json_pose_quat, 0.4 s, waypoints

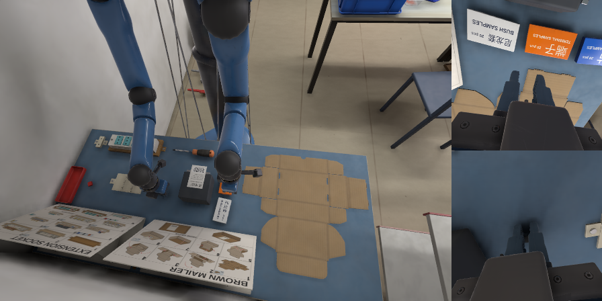R 460 56 20, 0 0 -100, 33 -94 0, 11. L 316 325 112, 0 0 -100, -94 -35 0, 24. Base. Camera 504 496 921, -34 -30 -89, -50 86 -10
{"right": {"position": [0.460, 0.056, 0.020], "rotation": [0.001, 0.986, 0.169, -0.002], "gripper": 0.011}, "left": {"position": [0.316, 0.325, 0.112], "rotation": [0.000, 0.821, -0.571, 0.000], "gripper": 0.024}, "base": [0.000, 0.000, 0.000]}

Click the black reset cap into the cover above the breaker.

{"right": {"position": [0.441, 0.030, 0.064], "rotation": [0.001, 0.985, 0.171, -0.002], "gripper": 0.000}}
